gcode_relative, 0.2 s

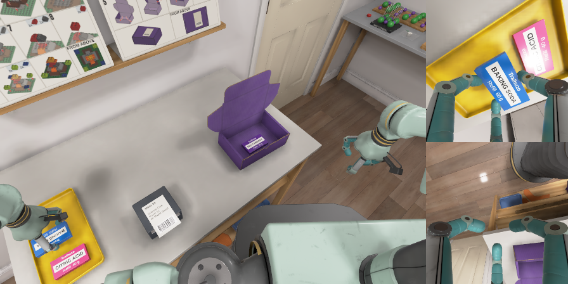R 399 -267 954, 9 0 -100, 17 98 2, 44, tips 0 -30 132, 26 15 133, -26 15 132. L 224 694 860, 0 0 -100, -81 -59 0, 61, tips 0 46 146, 28 -19 144, -29 -19 145. Base. Camera -3 224 1624, 59 -4 -80, -3 -100 2

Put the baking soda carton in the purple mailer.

T1 G91 G1 X-0.4 Y0.0 Z0.2 A0.0 B0.0 C0.0 S44.2
T2 G91 G1 X11.6 Y-24.6 Z37.3 A0.0 B0.0 C0.0 S45.1
